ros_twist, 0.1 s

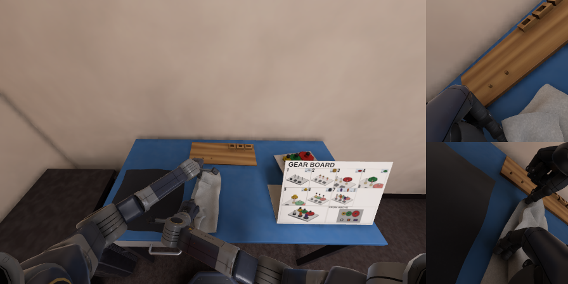R 385 117 855, 2 0 -100, 98 -18 2, 73, tips 14 3 124, 24 90 125, 6 91 125, -10 40 66, -21 39 60. L 589 70 890, 3 0 -100, -100 9 -3, 0, tips 14 -29 123, 18 -42 122, 6 -45 63, -10 -43 56, -22 -42 51. Base. Head 0 46. Camera 113 1 1618, 70 0 -72, 0 -100 0

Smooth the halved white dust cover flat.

right_twist: {linear: {x: -0.003, y: 0.001, z: -0.002}, angular: {x: -0.03, y: 0.02, z: 0.00}}
right_gripper: {position: 0.072}
right_thumb: {thumb_x: 0.000, thumb_y: 0.000, thumb_z: 0.000}
right_index: {index_x: 0.000, index_y: 0.000, index_z: 0.000}
right_middle: {middle_x: 0.000, middle_y: 0.000, middle_z: 0.000}
right_ring: {ring_x: 0.000, ring_y: 0.000, ring_z: 0.000}
right_little: {little_x: 0.000, little_y: 0.000, little_z: 0.000}
left_twist: {linear: {x: 0.000, y: 0.000, z: 0.000}, angular: {x: 0.00, y: 0.00, z: 0.00}}
left_gripper: {position: 0.000}
left_thumb: {thumb_x: 0.000, thumb_y: 0.000, thumb_z: 0.000}
left_index: {index_x: 0.000, index_y: 0.000, index_z: 0.000}
left_middle: {middle_x: 0.000, middle_y: 0.000, middle_z: 0.000}
left_ring: {ring_x: 0.000, ring_y: 0.000, ring_z: 0.000}
left_little: {little_x: 0.000, little_y: 0.000, little_z: 0.000}
cmd_vel: {linear: {x: 0.000, y: 0.000}, angular: {z: 0.00}}
head: {pan: 0.00, tilt: 0.00}
